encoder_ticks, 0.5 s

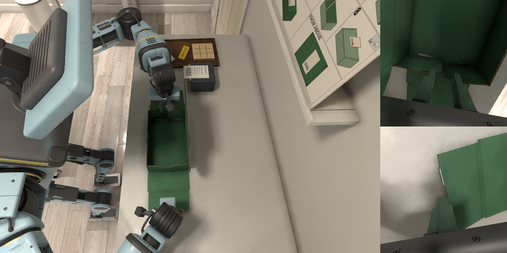R joints 113 63 -83 113 -86 80 -129, 473 -272 28, 0 23 -97, 3 97 23, 0. L joints 125 36 -88 109 -87 92 -18, 481 135 76, 0 0 -100, -100 3 0, 29. Torso joints 323. Base. Camera 507 -408 898, 7 48 -87, 100 -9 3
3334,2766,1106,3338,1071,2960,582,0,3471,2453,1045,3284,1059,3099,1838,29,323,0,0,2048

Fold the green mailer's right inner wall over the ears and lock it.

3292,2826,1141,3310,1259,2817,439,0,3457,2453,1034,3282,1046,3088,1837,32,322,0,0,2048
